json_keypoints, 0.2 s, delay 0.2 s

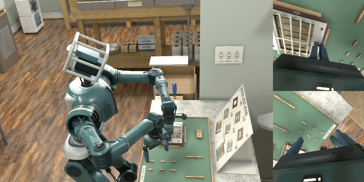R 399 -261 146, -1 -1 -100, -71 -70 1, 110. L 446 -32 53, 0 1 -100, 0 -100 -1, 8. Base. Camera 558 -1447 1267, -16 83 -53, 99 13 -9
{"right": {"points": [399.8, -259.4, 266.5, 445.3, -215.1, 145.7, 352.6, -306.2, 147.3]}, "left": {"points": [446.3, -32.2, 173.4, 446.1, -45.5, 53.3, 446.2, -17.5, 53.5]}, "base": [0.0, 0.0, 0.000]}

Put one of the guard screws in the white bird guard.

{"left": {"points": [446.1, -31.7, 166.3, 446.0, -41.1, 46.3, 446.1, -21.0, 46.4]}, "base": [-0.1, 0.1, 0.000]}
